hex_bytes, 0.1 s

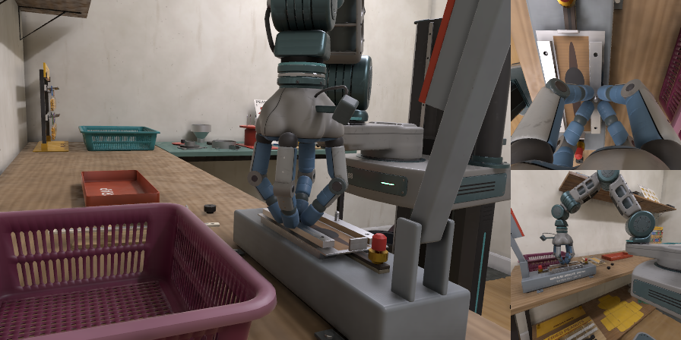R 56 136 536, 0 100 0, -93 0 36, 15, tips 0 -17 156, 16 0 157, 0 17 156, -17 0 157. Camera 230, 1 15 99, 100 -3 0

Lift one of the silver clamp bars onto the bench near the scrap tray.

7FE8027C6800800800FFF8008008007F38007F38007F37F480D8007F4
